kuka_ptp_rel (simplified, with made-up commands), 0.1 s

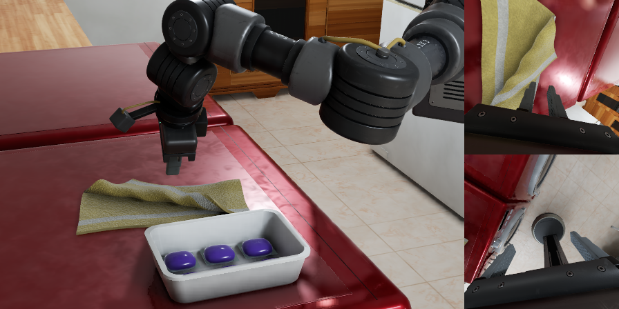R joints 157 -4 -119 101 -37 58 -153, 387 26 1257, 0 0 -100, 0 -100 0, 110. L joints -57 90 71 98 -79 22 -40, 428 551 1056, 33 -40 -85, 51 -68 52, 24. Torso joints 755. Camera -110 1457 1523, 39 -83 -40, -90 -44 1

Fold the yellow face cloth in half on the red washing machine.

R: PTP_REL {A1 0.04, A2 0.05, A3 -0.16, A4 -0.20, A5 -0.02, A6 0.23, A7 -0.24}
L: PTP_REL {A1 3.98, A2 7.97, A3 -10.51, A4 -2.52, A5 3.23, A6 0.57, A7 -1.04}
L: GRIP(40.0)
SET_torso({t1 -1.4})
